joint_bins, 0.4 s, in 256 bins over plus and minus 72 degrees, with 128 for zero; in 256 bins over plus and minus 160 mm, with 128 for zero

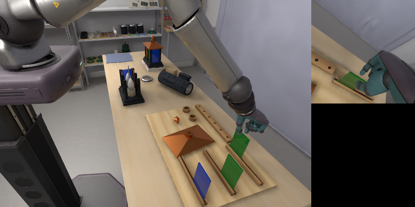R joints 12 74 4 65 57 13 -77, 730 -51 138, 0 0 -100, 97 23 0, 6, tips 15 31 125, 16 62 126, 7 43 74, -10 40 66, -21 39 60. Torso joints 842. Base. Camera 367 -487 578, 7 82 -56, 100 -8 1

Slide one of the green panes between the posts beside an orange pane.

129 130 130 127 128 127 127 17 128 128 128 128 128 128 128 128 128 128 128 128 128 128 128 128 128 128 128
